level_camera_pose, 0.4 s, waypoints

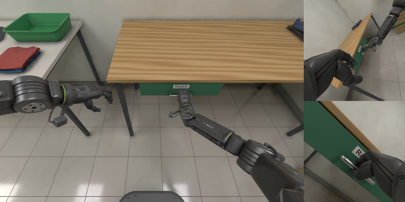R 157 627 526, -1 74 67, -1 -67 74, 0, tips 12 37 103, 18 40 105, 3 35 102, -10 39 100, -23 47 91. L -168 397 290, 19 97 15, -74 24 -63, 35, tips 13 -16 104, 17 -63 105, 3 -63 105, -10 -63 102, -23 -65 91. Base. Head 0 52. Camera 1319, 0 79 61, 100 0 0
R539657382499574567499433574000t500500500i500500500m500500500r500500500l500500500 L458599323519597515426524437035t500500500i500500500m500500500r500500500l500500500 B500500500 E500500

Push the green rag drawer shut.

R539655382499574567500433574000t500497500i500503500m500503500r500503500l500503500 L458599322519597515426524437034
